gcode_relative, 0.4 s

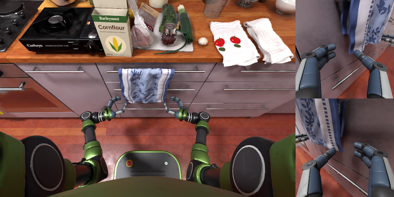R 507 -143 543, 77 64 0, 64 -77 0, 43, tips 0 -31 145, 12 30 147, -12 30 147. L 510 175 540, 76 -65 0, -65 -76 0, 44, tips 0 31 145, 12 -30 146, -12 -30 147. Base. Head 0 60. Camera 98 0 1299, 50 0 -87, 0 -100 0

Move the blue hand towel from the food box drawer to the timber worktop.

T1 G91 G1 X-0.5 Y21.6 Z2.8 A0.0 B0.0 C0.0 S43.1
T2 G91 G1 X-0.1 Y-23.9 Z2.2
